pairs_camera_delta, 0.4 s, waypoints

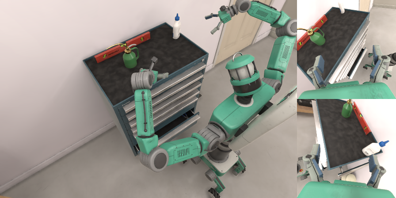R 390 -479 1168, -78 37 51, -13 -89 44, 116. L 31 -139 938, 27 -30 92, 96 21 -21, 116. Base. Camera 2039, -8 -58 -81

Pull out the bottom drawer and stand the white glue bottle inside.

R: position x=-64 y=-69 z=+92 rotation rx=-3.5 ry=+13.9 rz=+21.9 | L: position x=+0 y=+0 z=+0 rotation rx=+0.0 ry=+0.0 rz=+0.0
